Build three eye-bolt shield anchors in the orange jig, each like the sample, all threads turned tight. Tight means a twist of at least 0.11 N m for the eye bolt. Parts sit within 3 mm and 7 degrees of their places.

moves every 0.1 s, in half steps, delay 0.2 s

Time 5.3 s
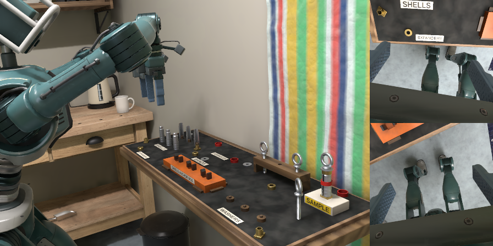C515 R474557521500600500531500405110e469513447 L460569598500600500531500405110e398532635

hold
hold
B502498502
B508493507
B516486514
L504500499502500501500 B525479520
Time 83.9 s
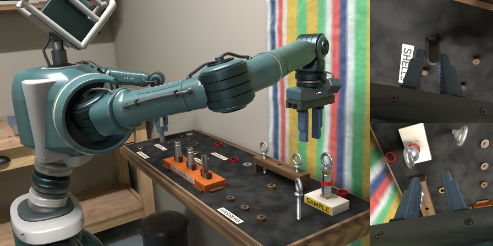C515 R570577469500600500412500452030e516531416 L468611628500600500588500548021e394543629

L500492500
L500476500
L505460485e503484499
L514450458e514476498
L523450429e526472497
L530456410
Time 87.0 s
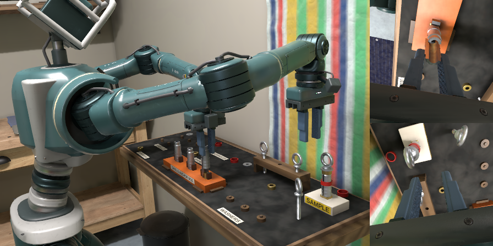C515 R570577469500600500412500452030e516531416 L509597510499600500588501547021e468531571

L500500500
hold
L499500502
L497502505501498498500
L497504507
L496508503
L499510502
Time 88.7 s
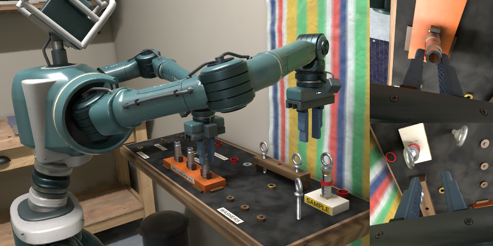C515 R570577469500600500412500452030e516531416 L509604511500600500588500548021e468534572

hold
hold
L500500500500500500525
hold
hold
hold
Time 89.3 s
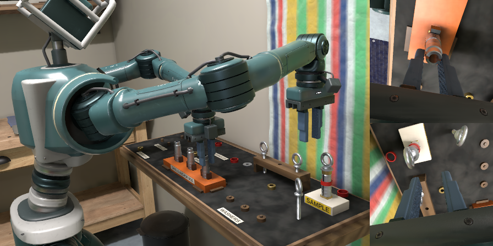C515 R570577469500600500412500452030e516531416 L509604511500600500588500548030e468534571

hold
hold
L500494500
L500482500
L502464505500502500500
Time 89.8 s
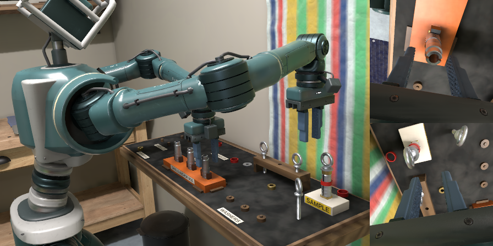C515 R570577469500600500412500452030e516531416 L509603511500600500588500548046e468534572

L508448515500506500500
L522454537500514500500
L537480565500522500500
L547506583500528500500
L550524589499530502500
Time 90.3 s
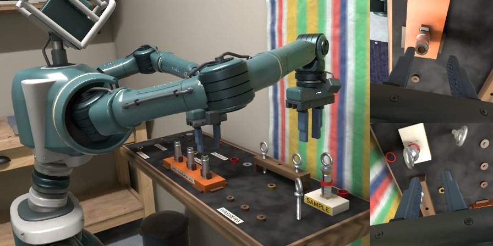C515 R570577469500600500412500452030e516531416 L513594519500600500592500539046e466530576

L549532586499528502500
L547538585500528500500
L547544583501528498500
L544548579501528498500
L540546568500524500500
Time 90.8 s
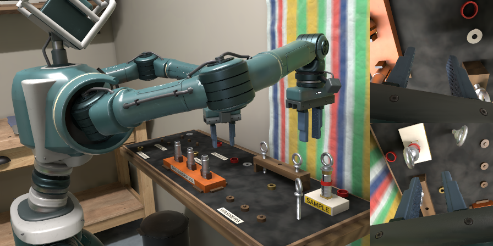C515 R570577469500600500412500452030e516531416 L526603542500600499599500513046e464539584

L533544556500520500500
L524538538503514499500
L512530521503508499500
L505518509
L503508504
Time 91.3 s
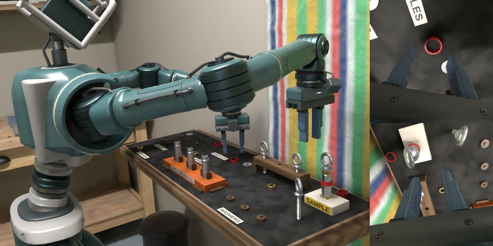C515 R570577469500600500412500452030e516531416 L533615555499600500600501497046e465547583

hold
hold
hold
L500508500
L497518501
L497526501
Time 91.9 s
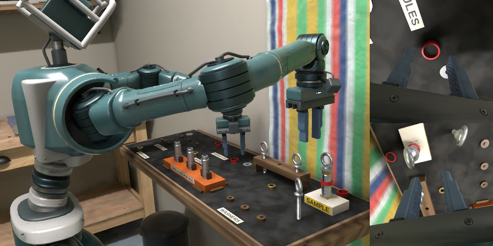C515 R570577469500600500412500452030e516531416 L534616556500600500600500497046e465548583

L499524502
L500518500
L501512498
hold
L500502500
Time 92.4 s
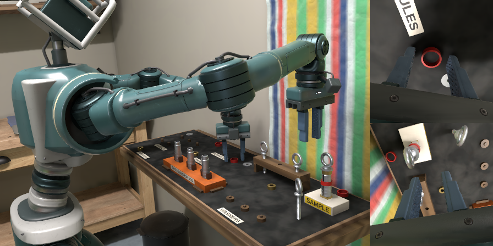C515 R570577469500600500412500452030e516531416 L533621556500600500600500497046e465550583

hold
hold
L500500500498500499478
hold
hold
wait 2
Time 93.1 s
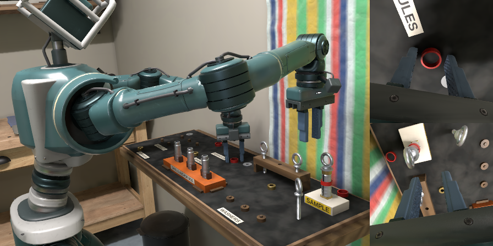C515 R570577469500600500412500452030e516531416 L533622556500600500600500497031e465551583

hold
L500494500
L498482499
L489462495500502500500
L476446486
L457436475e487448527
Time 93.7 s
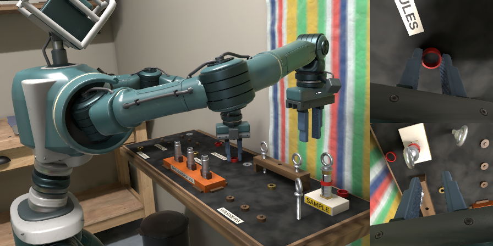C515 R570577469500600500412500452030e516531416 L533619556500600500600500497027e465548584

L440434464
L430438457501498503500
L423444453
L420450450
L418458449
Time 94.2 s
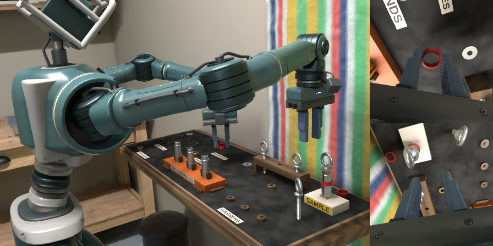C515 R570577469500600500412500452030e516531416 L519602547500600500600500497027e459535592

L424468454
L435480460
L450492469
L469506481
L485510490
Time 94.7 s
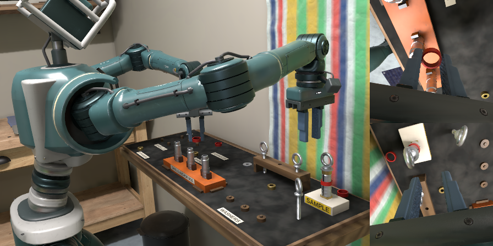C515 R570577469500600500412500452030e516531416 L500593535500600500600500497027e456528595

hold
hold
hold
L500508500
L501516498498500499500
L501518498
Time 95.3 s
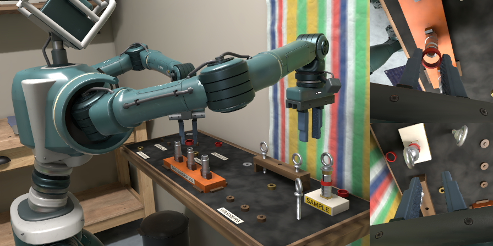C515 R570577469500600500412500452030e516531416 L497595533500600500600500497027e456529595

L500516500
L500514500
L500514500
L500514500
L500516500
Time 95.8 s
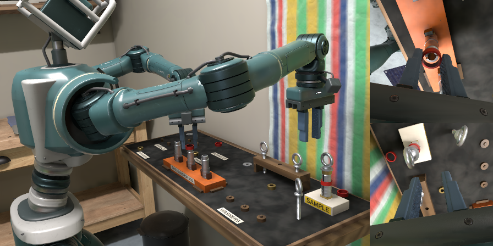C515 R570577469500600500412500452030e516531416 L497599533500600499600500497027e457531595

L500522500
L502526501
L500526500
L500522500
L500514500e501498498
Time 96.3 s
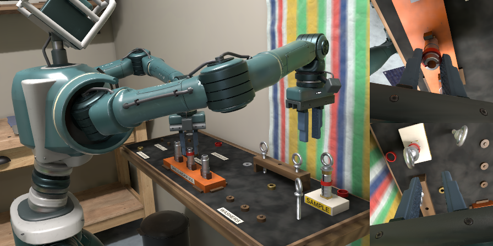C515 R570577469500600500412500452030e516531416 L497605533500600499600500497027e457535595

L500508500e501498498
hold
hold
hold
L500500500500500500520
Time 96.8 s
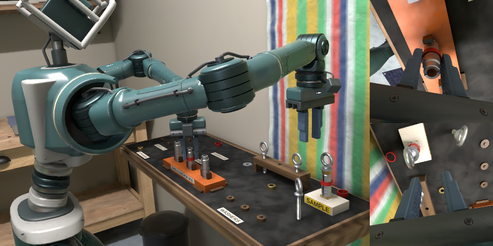C515 R570577469500600500412500452030e516531416 L497608533500600499600500497027e458535595

hold
hold
hold
hold
hold
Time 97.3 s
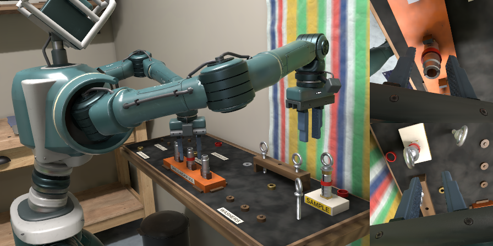C515 R570577469500600500412500452030e516531416 L497608533500600499600500497047e458535595

L500492500
L500480500
L501460503500502500500
L502438505
L511440528500512500500
L525460563500528500500
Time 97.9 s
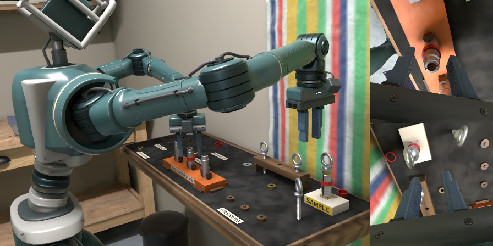C515 R570577469500600500412500452030e516531416 L497601533500600499600500496047e456531595

L534486590500538500500
L539504599500540500500
L539516599500542500500
L537522598502542501500
L538524596502542501500
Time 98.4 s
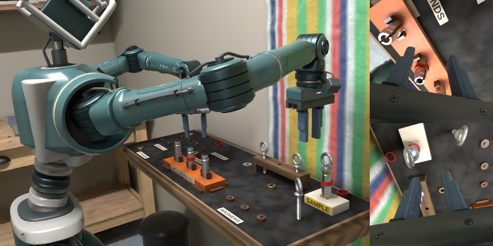C515 R570577469500600500412500452030e516531416 L504595553500600499595500468047e449533605

L539528594501542498500
L539530594501542498500e489518513
L537532594501542498500
L537534594503542499500
L536540591502540501500
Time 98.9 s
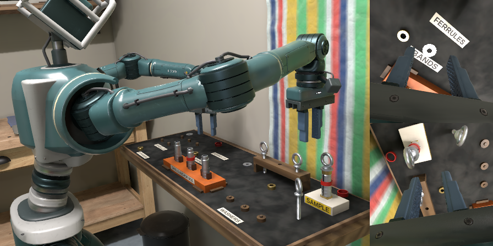C515 R570577469500600500412500452030e516531416 L514603579500600499576499435047e446539609

L534538581500536500500
L528536567501530498500
L519532547501522498500
L511526528503514499500
L506518514
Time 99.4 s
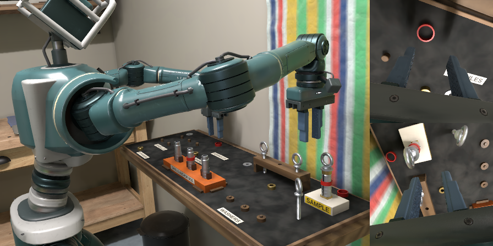C515 R570577469500600500412500452030e516531416 L522613601500600499551499414047e449547607

hold
L502502501500500500500
hold
hold
L500508500
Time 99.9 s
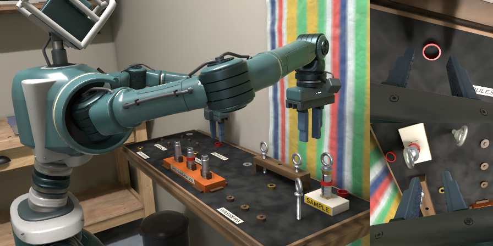C515 R570577469500600500412500452030e516531416 L523616604500600500548500412047e450549606

L500518500
L500524500
L500524500
L500518500
L500512500
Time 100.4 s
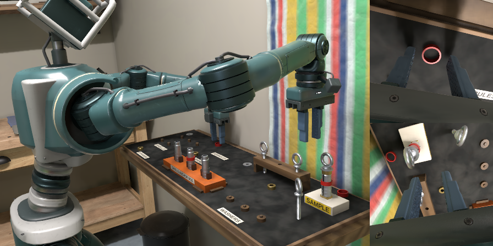C515 R570577469500600500412500452030e516531416 L523620604500600500548500412047e450551605

hold
hold
hold
L500500500500500500477
hold
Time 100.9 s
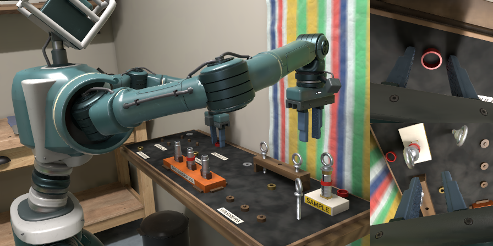C515 R570577469500600500412500452030e516531416 L523622604500600500548500412047e450552605

hold
hold
hold
hold
L499492497
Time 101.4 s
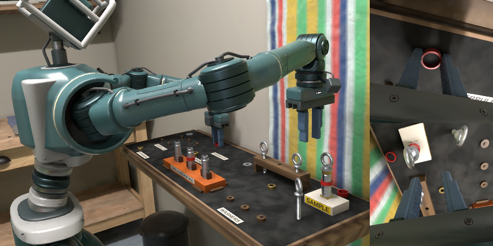C515 R570577469500600500412500452030e516531416 L523622604500600500548500412027e450552605

L496480494500502500500
L486466482
L470458461
L456452441
L446450429
L440450422
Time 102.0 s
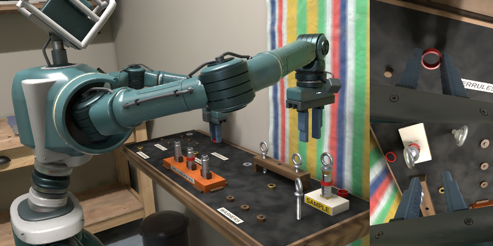C515 R570577469500600500412500452030e516531416 L519614597500600500547500412027e445546610

L436454420e474464516
L437458418e482466509
L437460418e487468505
L436462416
L436466416499498502500
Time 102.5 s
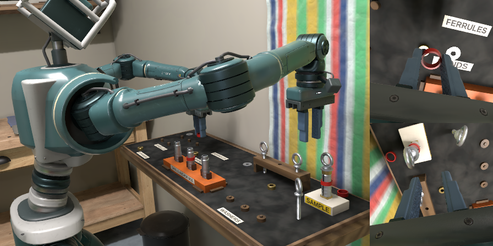C515 R570577469500600500412500452030e516531416 L503602576500600500547500412027e439537614

L440472422
L448480433
L461494448
L476504466
L488508483497500501500
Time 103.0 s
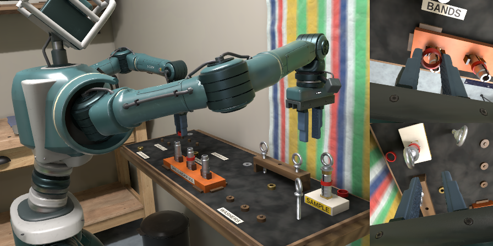C515 R570577469500600500412500452030e516531416 L488594556500600500548500412027e440532612

hold
hold
L500500500
hold
L500504500
L500510500
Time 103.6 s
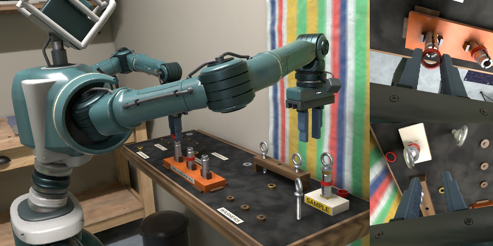C515 R570577469500600500412500452030e516531416 L486595553500600499548500412027e440532612

L500516500
L500516500
L500516500
L500514500
L500514500
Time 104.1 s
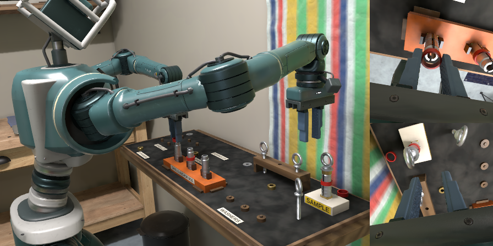C515 R570577469500600500412500452030e516531416 L486599553500600499548500412027e441534612

L500514500
L500518500
L501524498
L500526500e503506499
L500526500
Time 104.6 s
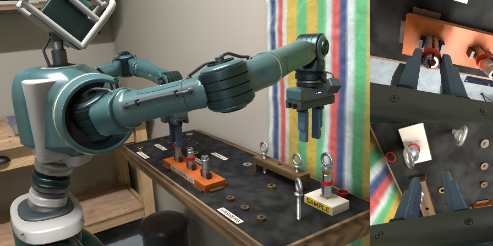C515 R570577469500600500412500452030e516531416 L486603553500600499548500412027e442537612

L500518500
L500512500
hold
L500502500
hold
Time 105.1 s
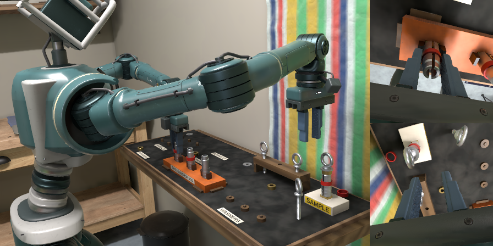C515 R570577469500600500412500452030e516531416 L486608553500600499548500412027e442538612

hold
R500500500500500500540 L500500500500500500513
R500500500500500500540
R500500500500500500540
R500500500500500500540
R500500500500500500540
R500500500500500500540
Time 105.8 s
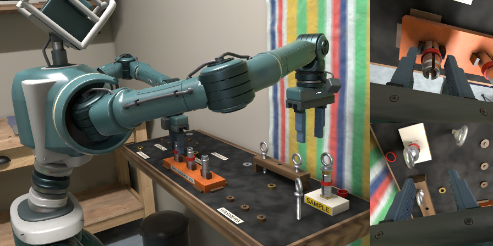C515 R570577469500600500412500452061e516531416 L486608553500600499548500412040e442538612

R500500500500500500536
hold
hold
hold
hold
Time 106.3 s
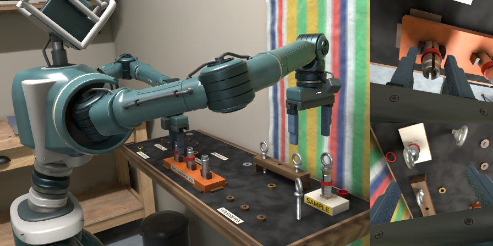C515 R570577469500600500412500452101e516531416 L486608553500600499548500412040e442538612

hold
R502496501501494498500 L500494500
R505490504501482498500 L500482500
R509484509502464496500 L499462502
R515486514503442495500 L500442504
R521490517502424492500 L499438526
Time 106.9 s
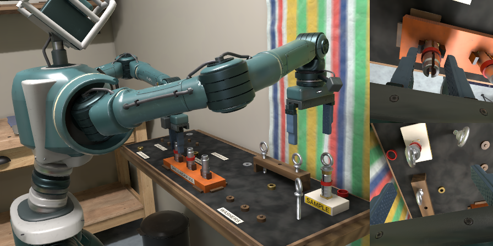C515 R571576470501600501417501444106e517531417 L486605553500600499548500412040e441536612

R525494521501412489500e506496514 L497450561
R529500527500406487500e510494520 L495464589
R532510531497404488500 L492474598
R537524534495404487500 L493480601
R545540540494406484500 L495484602
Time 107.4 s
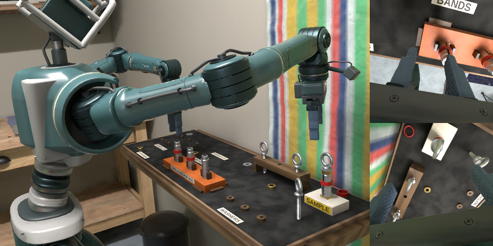C515 R577574475508600505479506403106e519531422 L485592567500600499548499412040e429532620

R544564542495422487500 L493490601
R542586538495448491500 L493494601e447502518
R533600529498472495500 L493496601503500499500
R522604519499488497500 L494498599
R513600511499496497500 L494504590
